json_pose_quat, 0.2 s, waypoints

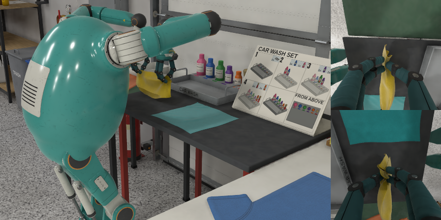R 401 7 922, -1 0 -100, -100 1 1, 0, tips 0 -10 144, 12 8 146, -12 6 145. L 400 207 922, 0 0 -100, 100 0 0, 1, tips 0 8 144, 12 -11 146, -12 -8 145. Base. Camera -768 -1503 1468, 57 74 -34, 79 -61 -1
{"right": {"position": [0.401, 0.007, 0.922], "rotation": [0.003, 0.703, -0.711, -0.003], "gripper": 0.000, "thumb": [0.000, -0.010, 0.144], "index": [0.012, 0.008, 0.146], "middle": [-0.012, 0.006, 0.145]}, "left": {"position": [0.400, 0.207, 0.922], "rotation": [0.001, 0.708, 0.706, -0.002], "gripper": 0.001, "thumb": [0.000, 0.008, 0.144], "index": [0.012, -0.011, 0.146], "middle": [-0.012, -0.008, 0.145]}, "base": [0.000, 0.000, 0.000]}

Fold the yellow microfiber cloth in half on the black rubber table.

{"right": {"position": [0.370, 0.008, 0.944], "rotation": [-0.002, 0.703, -0.711, 0.002], "thumb": [0.000, -0.004, 0.142], "index": [0.012, 0.005, 0.144], "middle": [-0.012, 0.003, 0.144]}, "left": {"position": [0.371, 0.207, 0.943], "rotation": [0.006, 0.708, 0.706, 0.002], "gripper": 0.000, "thumb": [0.000, 0.003, 0.142], "index": [0.012, -0.006, 0.144], "middle": [-0.012, -0.003, 0.144]}}
